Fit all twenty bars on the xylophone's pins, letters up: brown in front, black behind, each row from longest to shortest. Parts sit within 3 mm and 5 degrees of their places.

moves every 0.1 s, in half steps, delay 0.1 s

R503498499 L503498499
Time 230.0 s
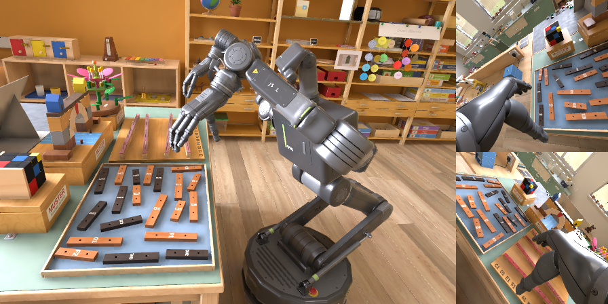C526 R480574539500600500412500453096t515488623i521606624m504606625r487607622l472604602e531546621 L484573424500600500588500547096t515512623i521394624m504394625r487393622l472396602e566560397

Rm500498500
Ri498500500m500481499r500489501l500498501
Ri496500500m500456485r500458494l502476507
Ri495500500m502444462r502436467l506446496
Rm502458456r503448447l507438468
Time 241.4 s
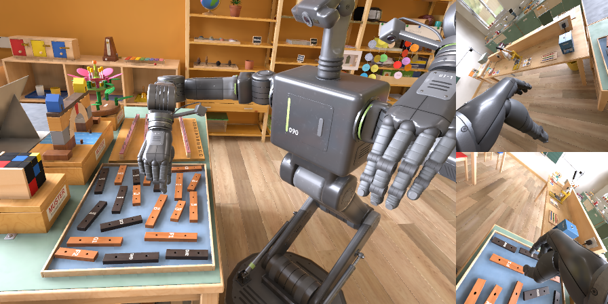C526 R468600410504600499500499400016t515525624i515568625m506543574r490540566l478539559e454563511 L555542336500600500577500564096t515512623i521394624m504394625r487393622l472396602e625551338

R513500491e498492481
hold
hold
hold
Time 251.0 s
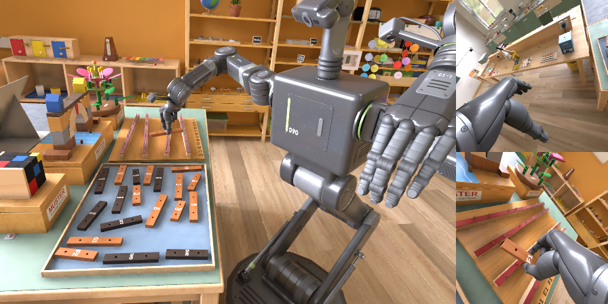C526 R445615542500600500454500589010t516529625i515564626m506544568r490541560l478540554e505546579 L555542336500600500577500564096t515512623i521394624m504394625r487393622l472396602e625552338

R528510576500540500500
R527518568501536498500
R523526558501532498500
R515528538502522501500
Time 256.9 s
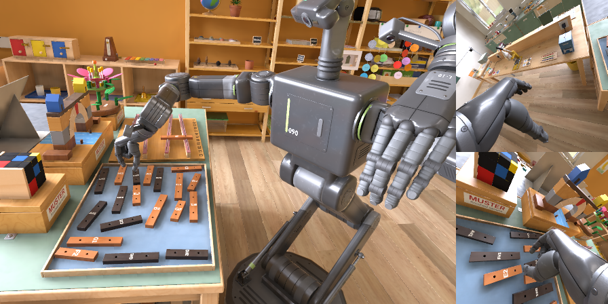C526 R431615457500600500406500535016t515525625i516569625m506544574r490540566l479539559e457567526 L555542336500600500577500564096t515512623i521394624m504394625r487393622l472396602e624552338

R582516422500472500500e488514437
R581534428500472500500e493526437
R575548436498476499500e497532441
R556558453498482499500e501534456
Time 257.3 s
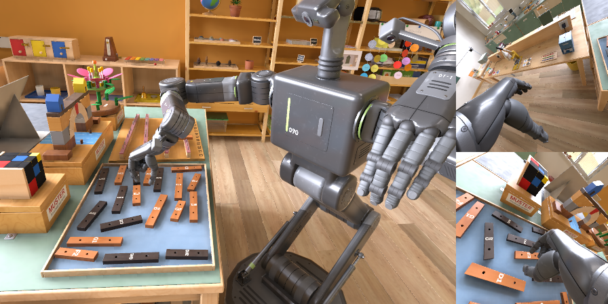C526 R447620442499600500401499516016t515525625i516569625m506544574r490540566l479539559e456571513 L555542336500600500577500564096t515512623i521394624m504394625r487393622l472396602e625551338

R535556473498488499500e503530470
R518544491
R508530497
R502512501500500500500
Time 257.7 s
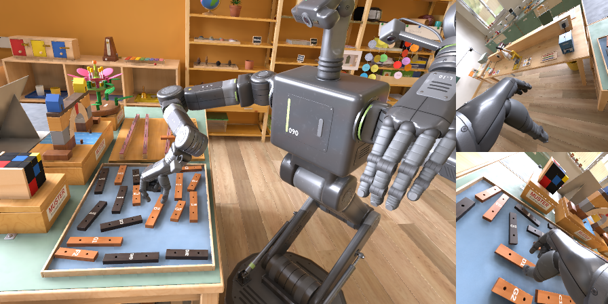C526 R454630436500600500400500509016t515525625i516569625m506544574r490540566l479539559e456576509 L555543336500600500577500564096t515512623i521394624m504394625r487393622l472396602e624552338

hold
hold
R499498502
hold
hold
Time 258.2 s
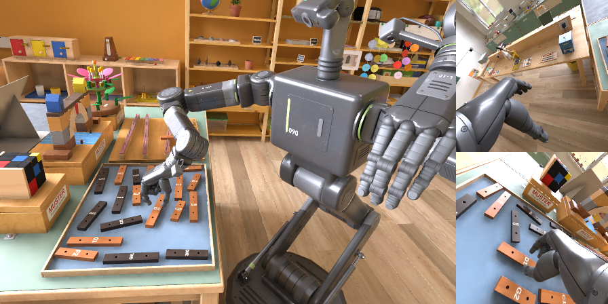C526 R454632436500600500400500509016t515525625i516569625m506544574r490540566l479539559e456577509 L555542336500600500577500564096t515512623i521394624m504394625r487393622l472396602e624552338

R500498504
hold
hold
R501498503
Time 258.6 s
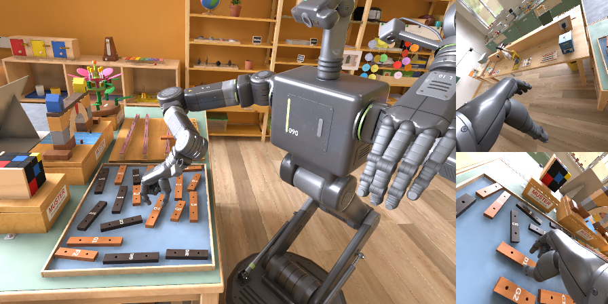C526 R454632437500600500400500509016t515525625i516569625m506544574r490540566l479539559e456576510 L555542336500600500577500564096t515512623i521394624m504394625r487393622l472396602e624552338

hold
R501500503
R501510503
R500522504
R500526504
R501522503
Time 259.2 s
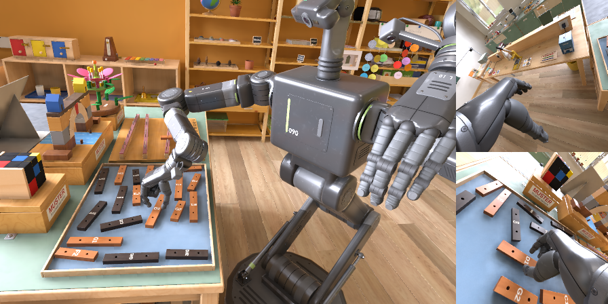C526 R454635437500600500400500509016t515525625i516569625m506544574r490540566l479539559e457578510 L555542336500600500577500564096t515512623i521394624m504394625r487393622l472396602e624552338

R501512503
R501504503
hold
hold
hold
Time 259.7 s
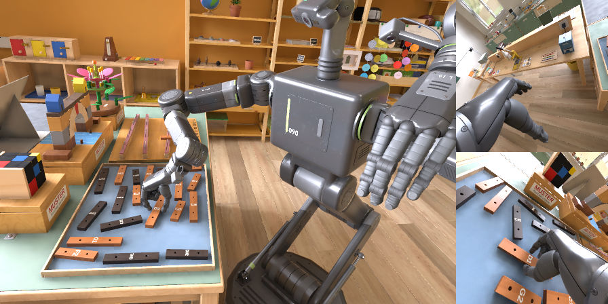C526 R454637437500600500400500509016t515525625i516569625m506544574r490540566l479539559e457579510 L555542336500600500577500564096t515512623i521394624m504394625r487393622l472396602e624552338

hold
hold
R502498501
Rt500499499
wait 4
Rt500504500i500496500
hold
hold
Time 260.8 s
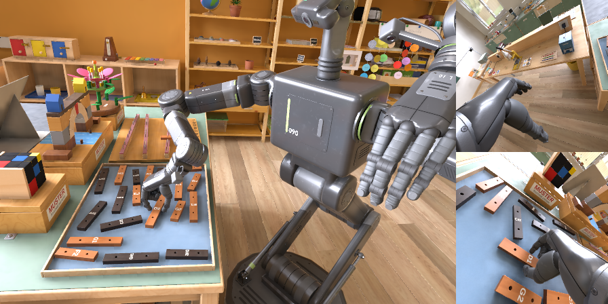C526 R454637437500600500400500509015t515526624i516568625m506544574r490540566l479539559e457579510 L555542336500600500577500564096t515512623i521394624m504394625r487393622l472396602e624552338

Rt500503500i500496500
Ri500496500
Rt500498500i500498500
Rt500502500i500497499m500500499
Rt500504499i500496499m500500497r500500497l500500498
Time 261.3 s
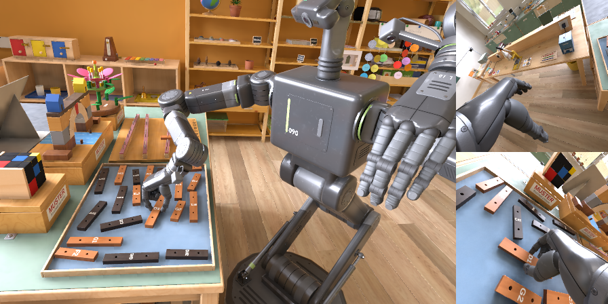C526 R454637437500600500400500509012t515527624i516564626m506544574r490540566l479539559e457579510 L555542336500600500577500564096t515512623i521394624m504394625r487393622l472396602e624552338

R501492503t500506499
R501480503i500496499m500500497r500500497l501500497
R496458505500498500500m500500497r500500497
R486434511500494500500m500500497r500501498l501501498e493462519
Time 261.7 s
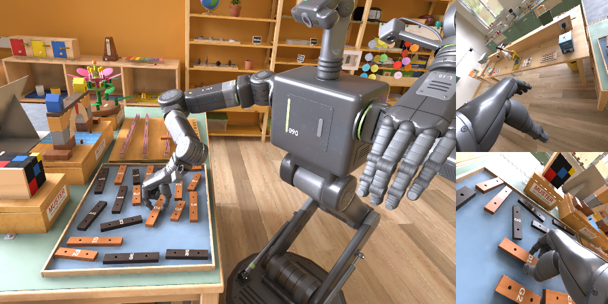C526 R454635437500600500400500509010t515528624i515564625m507544571r490540563l479539557e457578510 L555542336500600500577500564096t515512623i521394624m504394625r487393622l472396602e624552338

R468420525500486500500m500500497e494448544
R447420541498476499500
R428432557498466499500r499501499l500501499
R420450566498460499500
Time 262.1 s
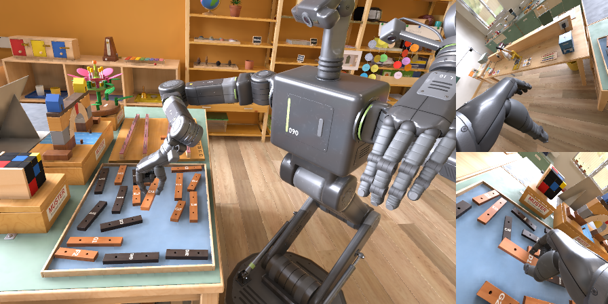C526 R446620442500600500400500497010t515528624i515564625m507544568r491541561l479540555e457568524 L555542336500600500577500564096t515512623i521394624m504394625r487393622l472396602e625552338

R418470569500458500500
R422486571500458500500
R430494571500458500500
R436498574500458500500
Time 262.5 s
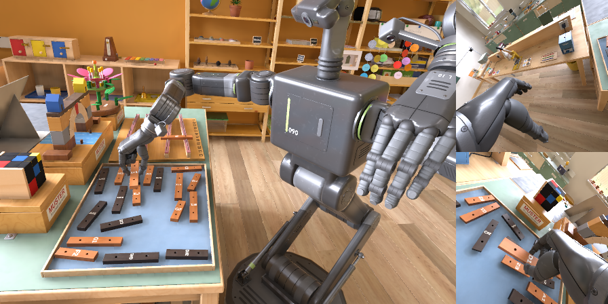C526 R430615456501600500405501468010t515528624i515564625m507544568r490541560l479541555e465562545 L555542336500600500577500564096t515512623i521394624m504394625r487393622l472396602e625552338

R448498572499458502500
R457498575499456502500
R468496576499456502500
R478498578500456500500
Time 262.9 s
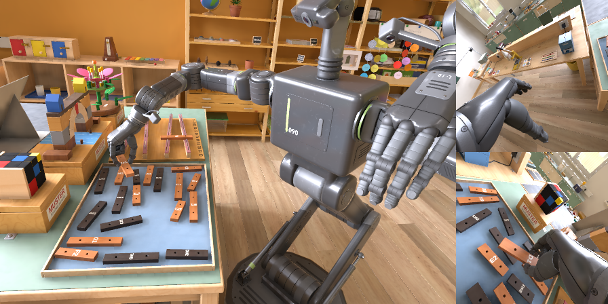C526 R420615471500600500418500442010t515528624i515564625m507544568r490541560l479541555e474559558 L555542336500600500577500564096t515512623i521394624m504394625r487393622l472396602e625552338

R491498580500458500500
R500498582500458500500
R513496584500458500500
R524498585500456500500
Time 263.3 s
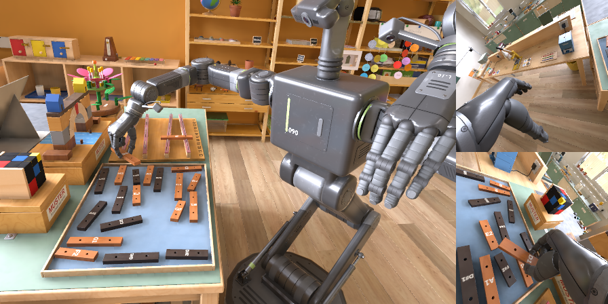C526 R418615487500600500438500422010t515528624i515564625m507544568r490541560l479541555e483555566 L555542336500600500577500564096t515512623i521394624m504394625r487393622l472396602e625552338

R536496586498456499500e552488540
R547498587498456499500e553490537
R555496589500456500500e558490537
R564498593500456500500e564494537
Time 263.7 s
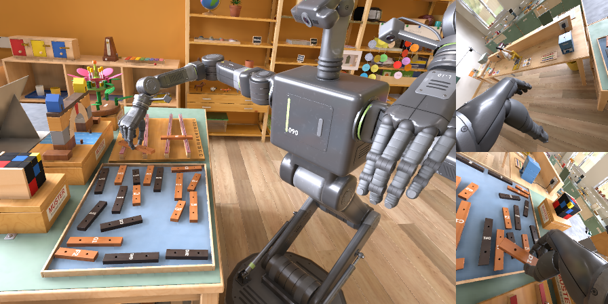C526 R425615504500600499463500407010t515528624i515564625m507544568r490541560l479541555e494553574 L555542336500600500577500564096t515512623i521394624m504394625r487393622l472396602e624552338

R571496592500456500500e566494534
R578500591500458500500e568492530
R581506590501458498500e563496526
R582510588501460498500
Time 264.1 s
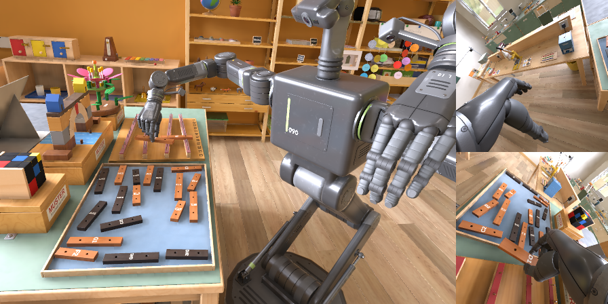C526 R440615523500600499491499400010t515528624i515564625m507544568r490541560l479541555e508552581 L555542336500600500577500564096t515512623i521394624m504394625r487393622l472396602e624552338

R574518578501464498500
R561530563503472499500
R539530539501480498500
R521528521
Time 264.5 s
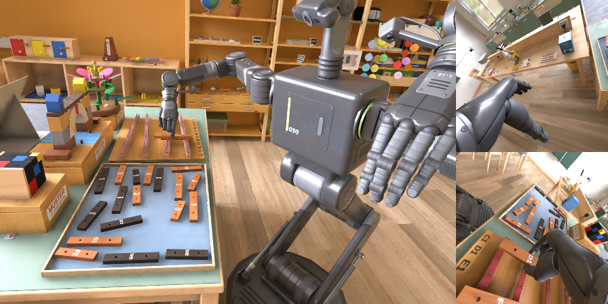C526 R453620537500600500514500401010t515528624i515564625m507544568r490541560l479541555e516551583 L555542336500600500577500564096t515512623i521394624m504394625r487393622l472396602e625551338

R507518508501496498500
R502508501
R499500497
hold
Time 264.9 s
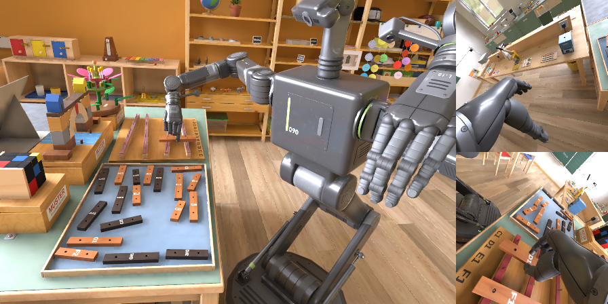C526 R455623539501600500517499401010t515528624i515564625m507544568r490541560l479541555e516552583 L555542336500600500577500564096t515512623i521394624m504394625r487393622l472396602e625551338

hold
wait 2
R498498495
hold
hold
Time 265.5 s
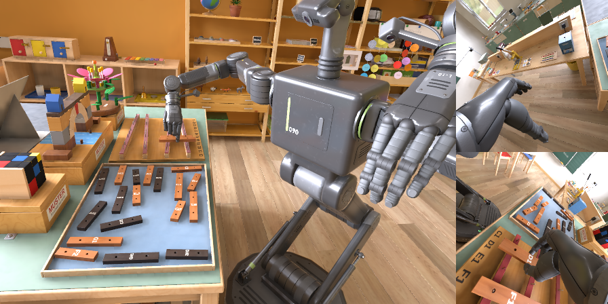C526 R455623539501600500517500401010t515528624i515564625m507544568r490541560l479541555e516552583 L555542336500600500577500564096t515512623i521394624m504394625r487393622l472396602e625551338

hold
R501502498
R501504498
R502508496
R499508497
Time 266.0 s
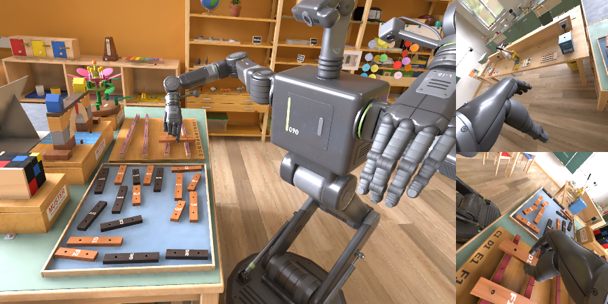C526 R455624539501600500517500401010t515528624i515564625m507544568r490541560l479541555e516552583 L555542336500600500577500564096t515512623i521394624m504394625r487393622l472396602e625551338

R501512498
R500512500
R501510498
hold
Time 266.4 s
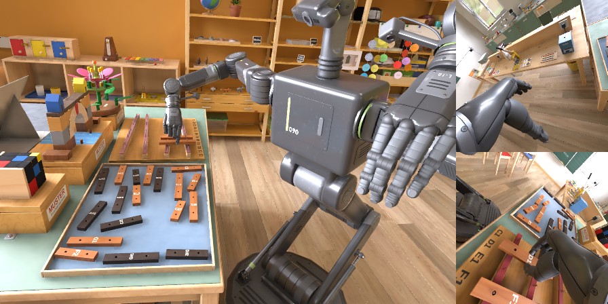C526 R455627539501600500517500401010t515528624i515564625m507544568r490541560l479541555e515552583 L555542336500600500577500564096t515512623i521394624m504394625r487393622l472396602e625551338

hold
hold
R499504497t500503500i500498500
R498512499t500501500i500499500
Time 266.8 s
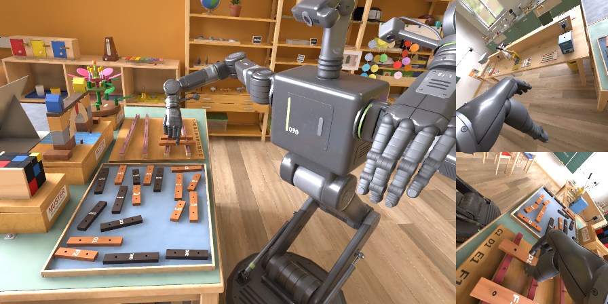C526 R455627539501600500517500401010t515528624i515564625m507544568r490541560l479541555e515552583 L555542336500600500577500564096t515512623i521394624m504394625r487393622l472396602e625551338

Rt500499500i500501500
R500504500t500498500i500501500
Rt500497500i500502500
R501496498i500502500
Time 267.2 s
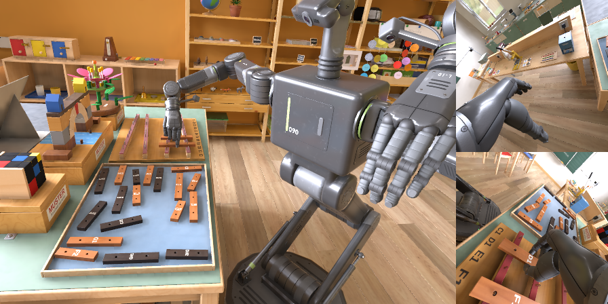C526 R455629539501600500517500401013t515526624i515565626m507544568r490541560l479541555e514552583 L555542336500600500577500564096t515512623i521394624m504394625r487393622l472396602e625551338

R501486498t500499500i500502500
R500474496500498500500i500502500m500500502r500500502l500499502
R493454481500492500500i500502500m500499504r500498503l500498503
R485438462500486500500r500498503l500499504
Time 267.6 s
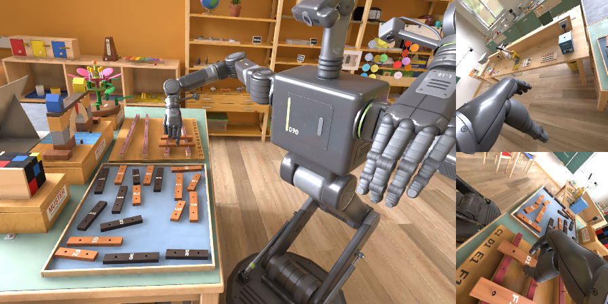C526 R455624538500600500519499402016t515525624i515568626m507543569r490541562l478540556e515552583 L555542336500600500577500564096t515512623i521394624m504394625r487393622l472396602e625551338

R472442433500474500500m500499503r500499503l501499503
R465456412500466500500m500500502
R462478400500460500500m500500502r500500502
R465490397501458498500r500501502
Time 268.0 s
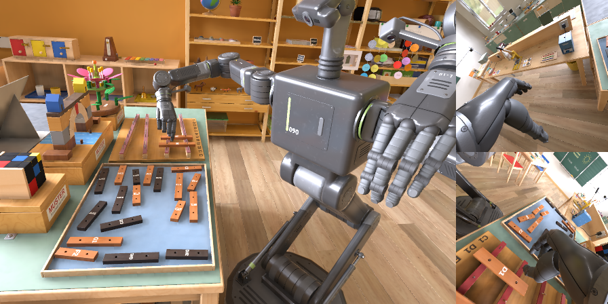C526 R448615522500600500539500408016t515525624i515569626m507543573r490540565l479539559e501553578 L555542336500600500577500564096t515512623i521394624m504394625r487393622l472396602e625551338

R472498400500458500500m499501502
R479498401500460500500
R489498404500460500500
R496498403500460500500
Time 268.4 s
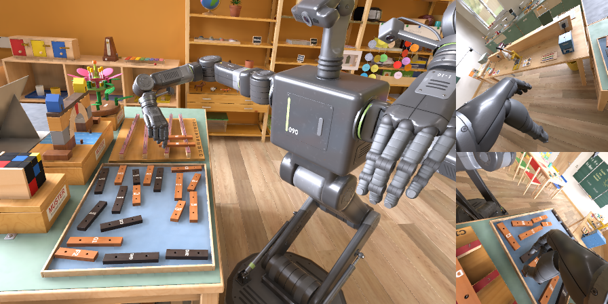C526 R444615502501600500564500423016t515525624i515569626m506543574r490540566l479539559e483556566 L555542336500600500577500564096t515512623i521394624m504394625r487393622l472396602e625551338

R507498406499460502500
R515498408499458502500
R527498411500458500500
R537498414500460500500
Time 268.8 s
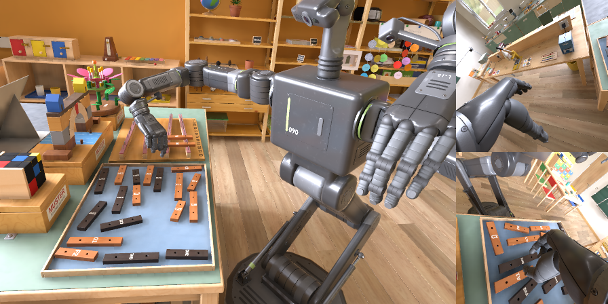C526 R446615484500600500583500444016t515525624i515569626m506543574r490540566l479539559e470558553 L555542336500600500577500564096t515512623i521394624m504394625r487393622l472396602e625551338

R548500414500460500500e456502435
R557498414498460499500e460502434
R567496417498460499500e461504428
R574500420498460499500e466506428
